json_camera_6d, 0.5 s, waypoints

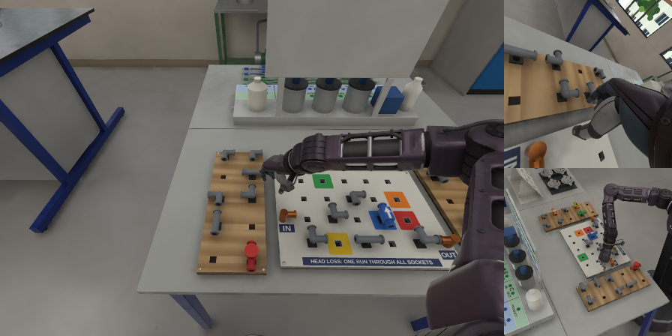R 57 45 637, 0 67 74, -69 -53 49, 32, tips 12 9 105, 12 70 105, 5 37 62, -8 34 55, -18 33 50. Base. Head -15 47. Camera 574, 0 -68 -74
{"arm": {"position": [0.057, 0.045, 0.637], "rotation": [-0.720, 0.514, -0.466, -0.694, -0.529, 0.488], "gripper": 0.032, "thumb": [0.012, 0.009, 0.105], "index": [0.012, 0.070, 0.105], "middle": [0.005, 0.037, 0.062], "ring": [-0.008, 0.034, 0.055], "little": [-0.018, 0.033, 0.050]}, "base": [0.000, 0.000, 0.000], "head": [-0.257, 0.826]}

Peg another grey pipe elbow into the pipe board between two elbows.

{"arm": {"position": [-0.001, 0.059, 0.651], "rotation": [-0.714, 0.516, -0.473, -0.700, -0.525, 0.484], "gripper": 0.032, "thumb": [0.012, 0.009, 0.105], "index": [0.012, 0.070, 0.105], "middle": [0.005, 0.037, 0.062], "ring": [-0.008, 0.034, 0.055], "little": [-0.018, 0.033, 0.049]}, "base": [0.000, 0.000, 0.000], "head": [-0.257, 0.826]}
